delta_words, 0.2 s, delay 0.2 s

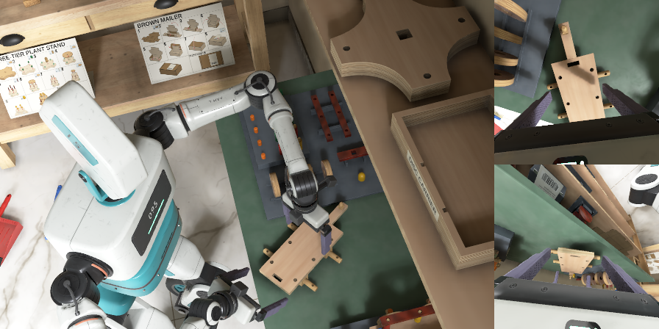R -141 1515 661, 47 71 52, -74 0 67, 128. L -14 1509 811, 0 100 0, 67 0 -74, 128. Base. Camera 1587, -10 81 57, 99 12 0

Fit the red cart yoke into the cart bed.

R right 7 down 11 away 7 tipaway 0 L right 28 up 13 away 51 cw 22 close 12 B500500500
